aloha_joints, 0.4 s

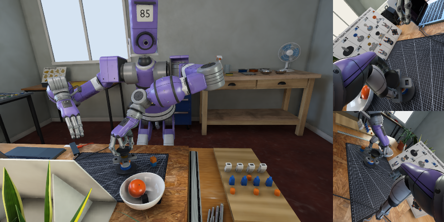R joints 41 61 6 129 81 -83 -9, 416 -258 171, 0 -1 -100, 70 71 -1, 96, tips 15 -12 123, 21 106 124, 4 106 125, -13 107 122. L joints 125 29 -108 119 46 -56 68, 472 -36 109, 5 1 -100, -77 63 -4, 48, tips 15 -11 124, 24 -74 125, 6 -74 124, -10 -43 56. Torso joints 360. Base. Camera 1081 223 479, -94 -11 -32, -11 99 -4
[2.180, 0.500, -1.884, 2.080, 0.806, -0.972, 1.185, 0.50, 0.015, -0.011, 0.124, 0.024, -0.074, 0.125, 0.006, -0.074, 0.124, -0.010, -0.043, 0.056, 0.711, 1.067, 0.102, 2.245, 1.417, -1.452, -0.149, 1.00, 0.015, -0.012, 0.123, 0.021, 0.106, 0.124, 0.004, 0.106, 0.125, -0.013, 0.107, 0.122, 0.360, 0.000, 0.000, 0.000]

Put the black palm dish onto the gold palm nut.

[2.169, 0.504, -1.883, 2.084, 0.783, -0.969, 1.195, 0.35, 0.016, -0.024, 0.123, 0.023, -0.067, 0.124, 0.006, -0.068, 0.123, -0.010, -0.044, 0.056, 0.711, 1.067, 0.102, 2.245, 1.417, -1.452, -0.149, 1.00, 0.015, -0.012, 0.123, 0.021, 0.106, 0.124, 0.004, 0.106, 0.125, -0.013, 0.107, 0.122, 0.360, 0.000, 0.000, 0.000]
